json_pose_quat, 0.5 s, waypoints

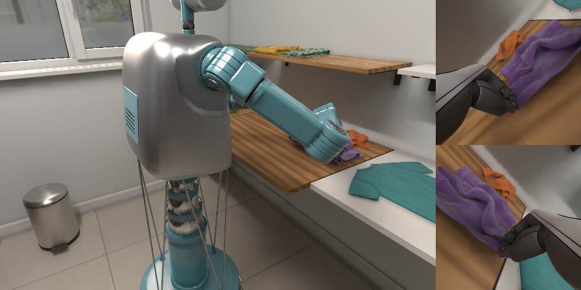R 574 -219 835, 5 0 -100, 100 4 5, 0, tips 16 37 125, 22 50 126, 4 49 124. L 567 9 836, 5 0 -100, -100 6 -5, 0, tips 16 -37 125, 22 -51 126, 6 -50 125. Base. Camera -311 -842 1328, 44 80 -41, 87 -50 -2
{"right": {"position": [0.574, -0.219, 0.835], "rotation": [0.019, 0.694, 0.719, 0.018], "gripper": 0.000, "thumb": [0.016, 0.037, 0.125], "index": [0.022, 0.050, 0.126], "middle": [0.004, 0.049, 0.124]}, "left": {"position": [0.567, 0.009, 0.836], "rotation": [0.018, -0.687, 0.726, -0.020], "gripper": 0.000, "thumb": [0.016, -0.037, 0.125], "index": [0.022, -0.051, 0.126], "middle": [0.006, -0.050, 0.125]}, "base": [0.000, 0.000, 0.000]}

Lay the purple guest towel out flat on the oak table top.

{"right": {"position": [0.545, -0.180, 1.023], "rotation": [0.023, 0.703, 0.710, 0.023], "thumb": [0.020, 0.076, 0.104], "index": [0.019, 0.025, 0.112], "middle": [0.005, 0.039, 0.118]}, "left": {"position": [0.542, 0.048, 1.023], "rotation": [0.023, -0.700, 0.714, -0.026], "thumb": [0.021, -0.078, 0.103], "index": [0.018, -0.024, 0.111], "middle": [0.005, -0.038, 0.118]}}
